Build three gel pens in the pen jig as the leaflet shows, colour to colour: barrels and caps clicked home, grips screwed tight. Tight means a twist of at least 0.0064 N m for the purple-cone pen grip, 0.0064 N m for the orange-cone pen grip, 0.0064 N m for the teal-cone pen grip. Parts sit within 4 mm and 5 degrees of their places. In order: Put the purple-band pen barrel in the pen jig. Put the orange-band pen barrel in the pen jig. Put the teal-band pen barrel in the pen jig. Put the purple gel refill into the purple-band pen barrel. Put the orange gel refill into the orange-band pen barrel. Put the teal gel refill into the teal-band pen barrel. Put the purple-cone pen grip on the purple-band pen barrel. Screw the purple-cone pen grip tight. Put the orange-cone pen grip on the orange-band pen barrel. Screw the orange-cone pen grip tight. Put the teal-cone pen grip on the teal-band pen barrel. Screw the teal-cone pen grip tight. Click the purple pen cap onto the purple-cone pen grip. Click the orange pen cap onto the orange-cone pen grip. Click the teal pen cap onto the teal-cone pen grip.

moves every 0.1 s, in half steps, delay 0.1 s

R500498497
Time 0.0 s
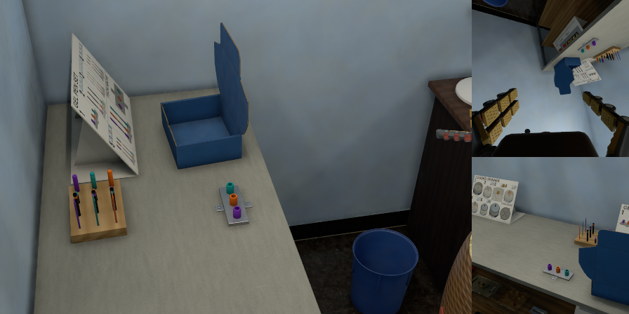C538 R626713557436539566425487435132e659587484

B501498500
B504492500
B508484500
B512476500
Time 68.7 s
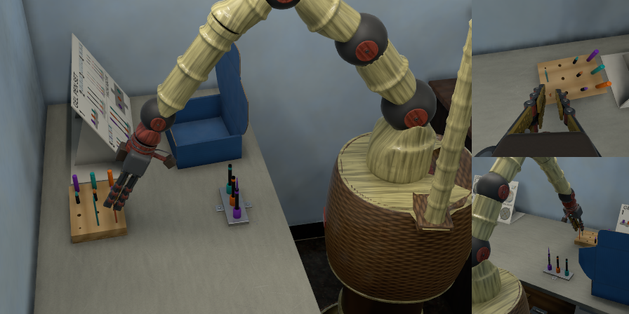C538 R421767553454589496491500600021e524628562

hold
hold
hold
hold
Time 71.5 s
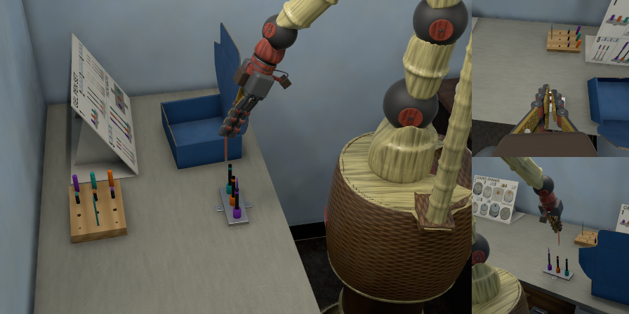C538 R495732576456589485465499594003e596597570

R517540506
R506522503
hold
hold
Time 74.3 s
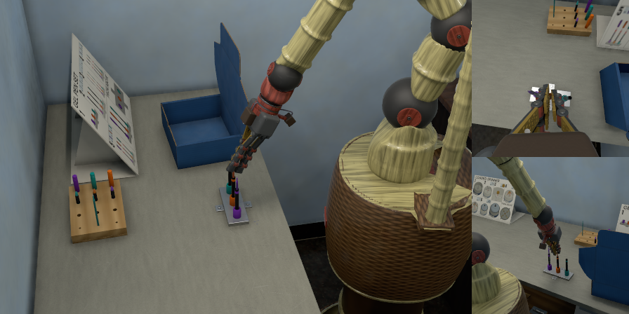C538 R497760576456589485464498593003e583612573

R503516500
hold
hold
R501498501
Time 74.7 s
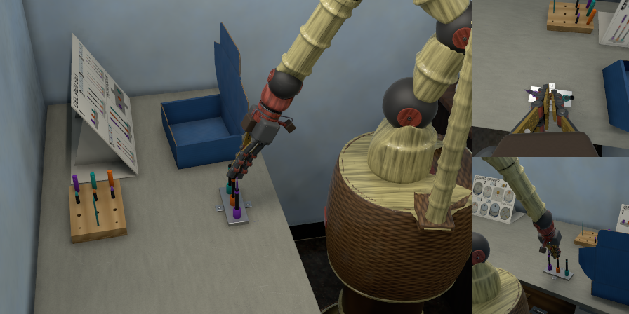C538 R497763576456589486464497593003e583614573

R501498501500500500516
hold
hold
hold
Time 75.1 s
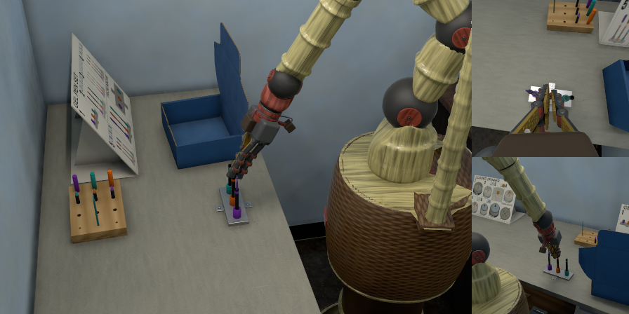C538 R497763576456589486464497593008e582614573

hold
hold
hold
hold
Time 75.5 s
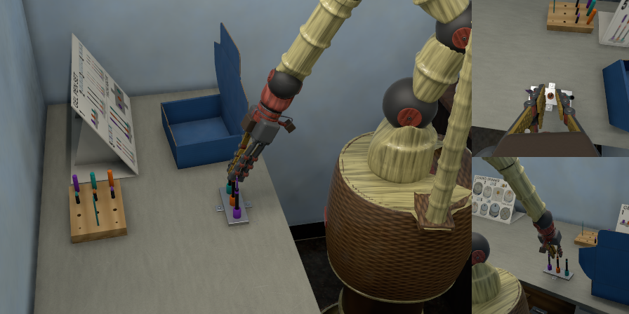C538 R497763576456589486464497593022e582614573

R501478501
R501458501
R501436501
R501424501
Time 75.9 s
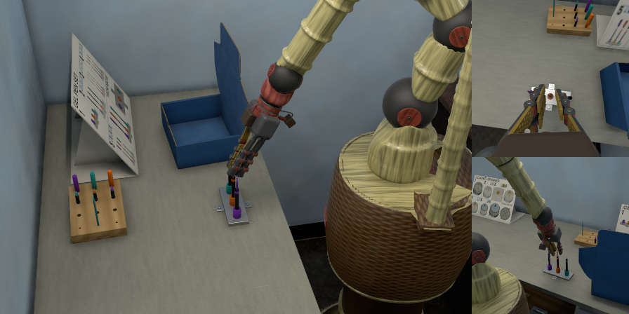C538 R497756576456589486464497593022e585608573

R489418500
R473422495500502500500
R444428488501504499500
R420434480504508499500
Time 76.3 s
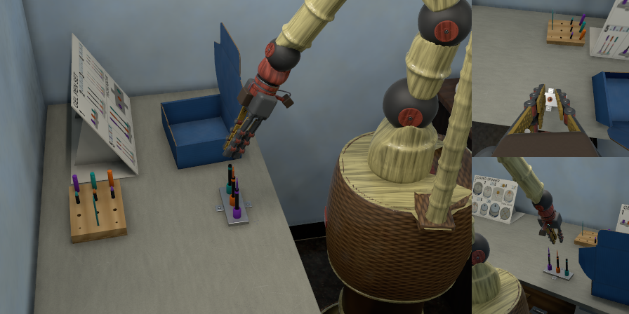C538 R492740574456589487466497594022e588599572

R401450476504510499500
R394464471506510500500
R393478470504510501500
R393486470503510503500
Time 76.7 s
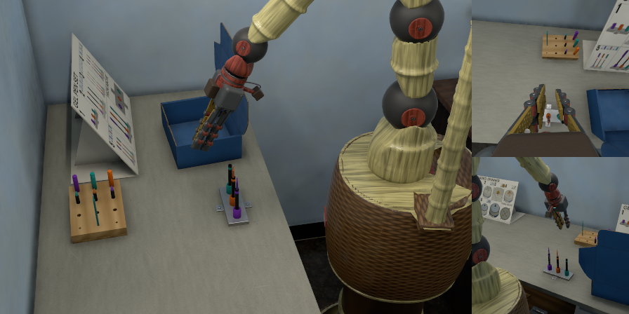C538 R470732568456590494473493596022e576598570

R393494470500510506500
R392500471496510507500
R393506470494510506500
R393512473493510504500
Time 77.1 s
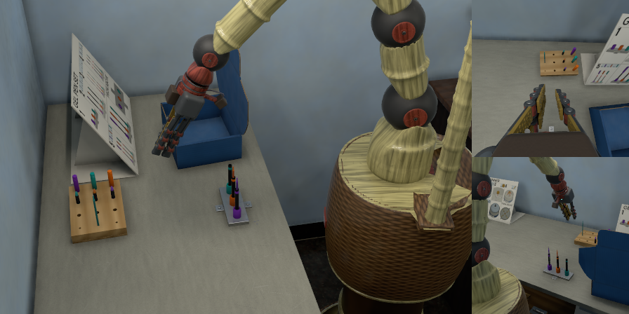C538 R447733561454589496480494598022e559604567

R394516471491508503500
R396522473491508503500
R399530473493508501500
R404538476496508501500
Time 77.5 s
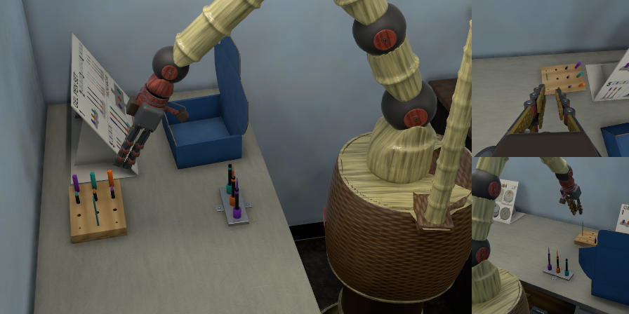C538 R425738554454589495486498599022e540613565

R417548480497508503500
R437554486497506503500
R465550492499504501500
R487536498
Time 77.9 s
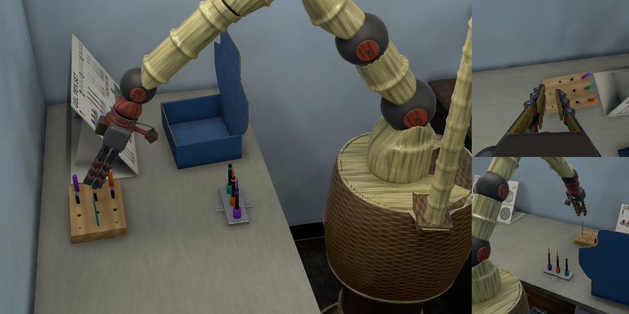C538 R410749550454589496490499599022e526624562

R501518501
hold
hold
hold
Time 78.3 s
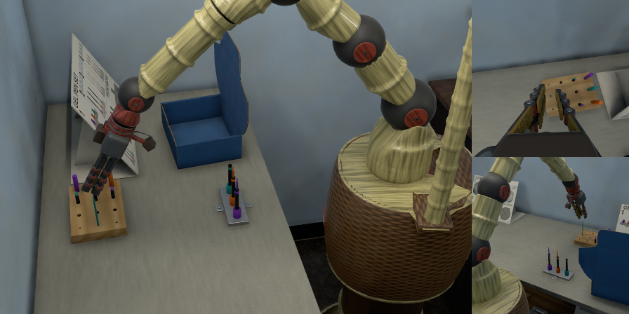C538 R410752550453588496490500600022e525626562

hold
hold
R501510501
R500524500
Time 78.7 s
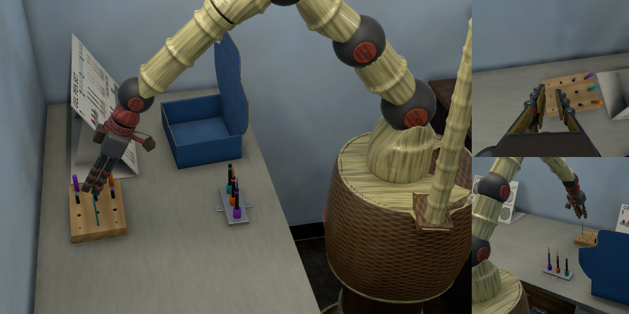C538 R410752550453588496490500600022e525626562

R500536500
R500536500
R503538503
R506538503499500501500
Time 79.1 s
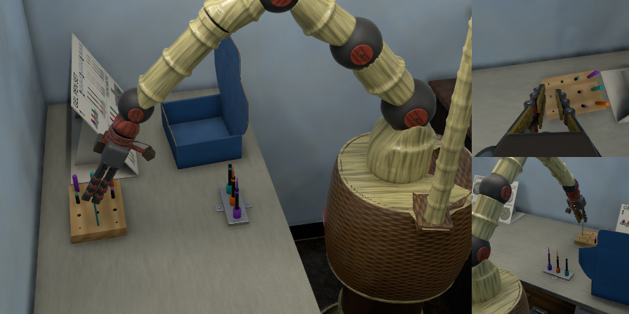C538 R409761550454588496490500600022e521630561

R504534501
R503524503
R501512501
hold
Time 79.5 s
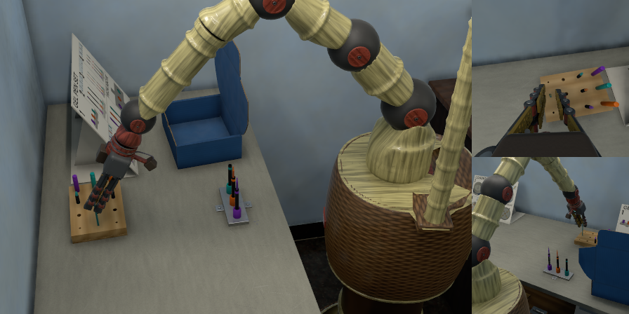C538 R409767550453588495490500600022e518633561

hold
R504496501500500500478
hold
hold
hold
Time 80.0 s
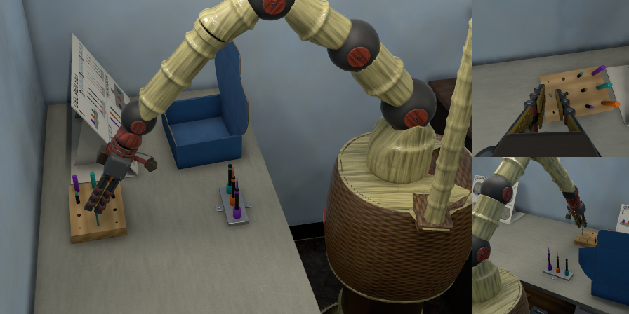C538 R410767550453588495490500600021e518633561

hold
hold
hold
hold
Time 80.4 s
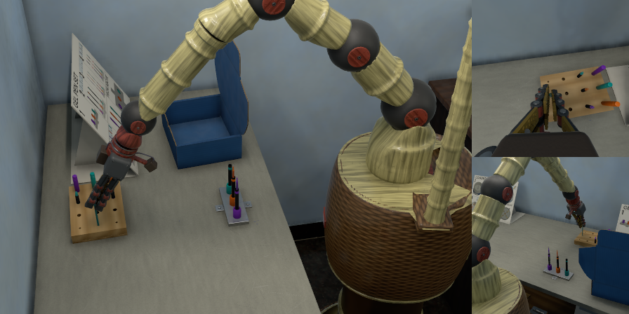C538 R410767550453588495490500600004e518633561

hold
R501496501
hold
hold
hold
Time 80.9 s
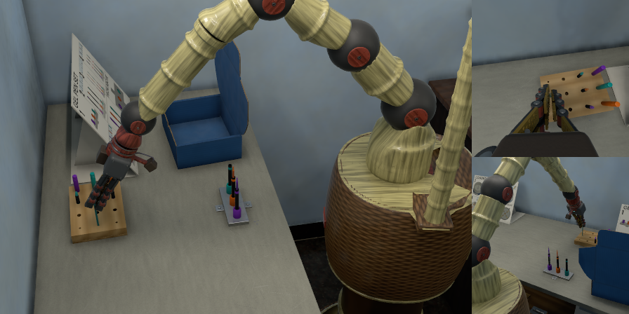C538 R409767550453588495490500600003e518633561

R503480503
R503460503
R506442503
R514436506
R532426516500498500500
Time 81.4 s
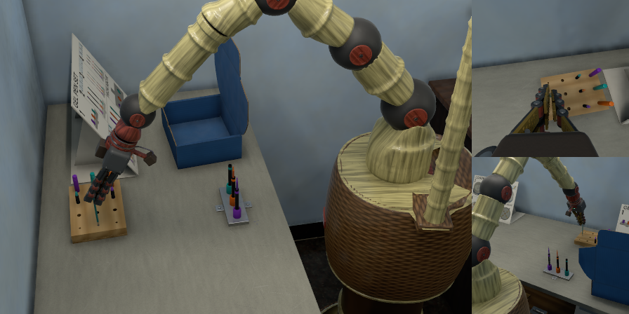C538 R410759550453588495490500600003e523628562

R552416525501496501500
R572416534501496501500
R584424538503496500500
R590434541503494500500
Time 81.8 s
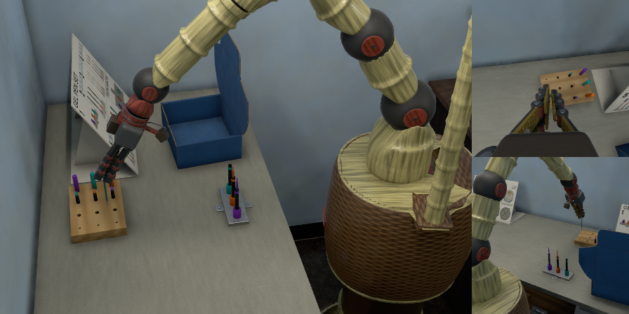C538 R422743556452587495488499599003e539615565

R594442543506494500500
R598448544507494499500
R601452544507494496500
R602458543506496494500
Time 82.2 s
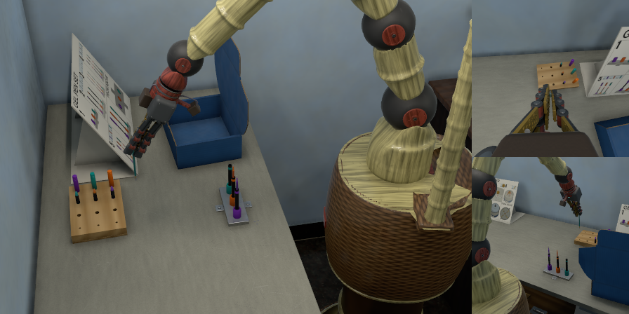C538 R441732564451587496483495599003e559604569

R604464544506496494500
R605468546503496494500
R607474547500496494500
R609482547496494496500e579480504
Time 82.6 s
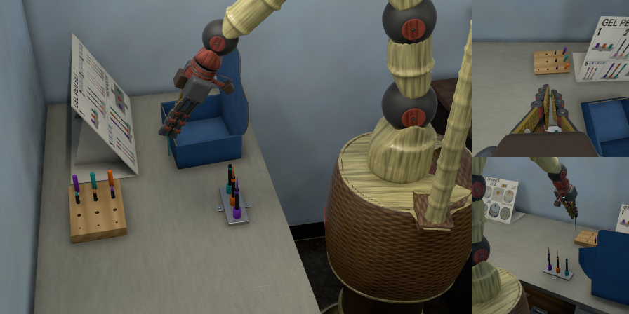C538 R462725574453588497480493598003e578598571

R609494547494494497500e575484503
R608510546493494498500e562490501
R604528544492494500500
R586546537494496500500
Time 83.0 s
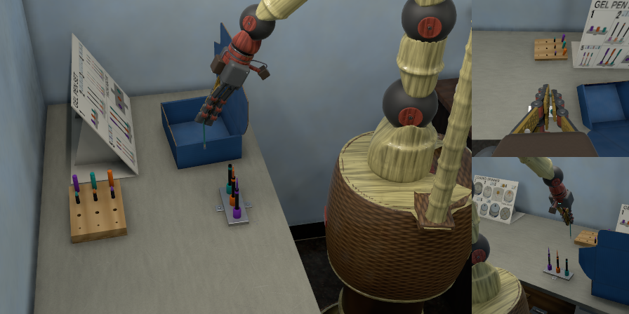C538 R484725583454588491476498597003e593596571

R563558528
R534556515500498497500
R514542506
R506522503
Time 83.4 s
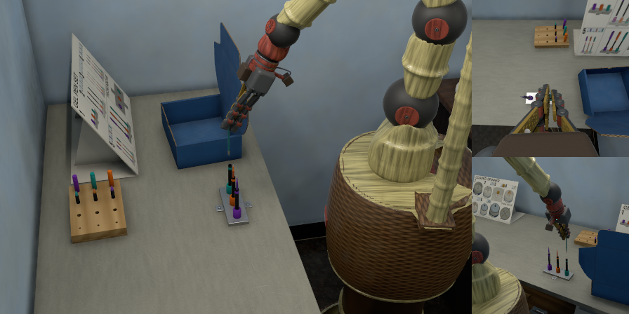C538 R494736588455588488474500596003e590597573

R504506501
hold
hold
hold
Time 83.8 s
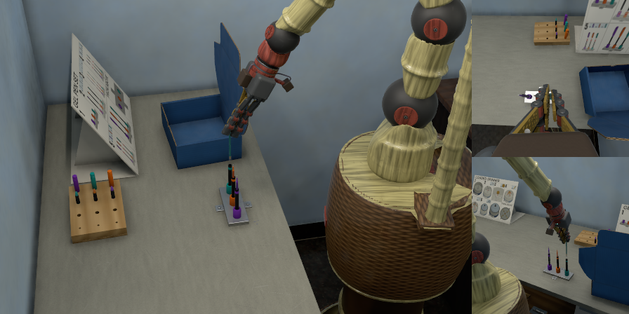C538 R495738588455588488474500596003e590598574

R503500500
R503504500500500503500
R506506500
R506508500
